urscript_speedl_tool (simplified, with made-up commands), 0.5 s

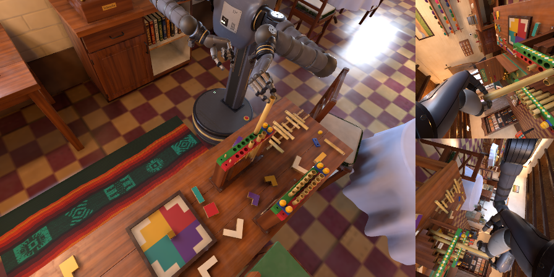R 127 607 742, 36 44 -82, 92 -2 39, 14, tips 15 27 124, 15 67 125, 6 43 74, -10 40 66, -21 39 60. L 249 529 503, 53 40 -75, 82 -1 58, 6, tips 15 -32 124, 16 -60 126, 7 -45 63, -10 -42 56, -22 -41 51. Base. Camera 1730, 7 84 53, 100 -8 0

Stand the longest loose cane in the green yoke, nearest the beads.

right: speedl(in_tool([0.000, 0.000, 0.000, 0.00, 0.00, 0.00]), a=5)
right: rq_move(218)
right: set_thumb([0.000, 0.000, 0.000])
right: set_index([0.000, 0.000, 0.000])
right: set_middle([0.000, 0.000, 0.000])
right: set_ring([0.000, 0.000, 0.000])
right: set_little([0.000, 0.000, 0.000])
left: speedl(in_tool([0.019, -0.001, 0.009, 0.00, 0.00, 0.00]), a=5)
left: rq_move(255)
left: set_thumb([0.000, 0.000, 0.000])
left: set_index([0.000, 0.000, 0.000])
left: set_middle([0.000, 0.000, 0.000])
left: set_ring([0.000, 0.000, 0.000])
left: set_little([0.000, 0.000, 0.000])
set_base([0.000, 0.000, 0.000])
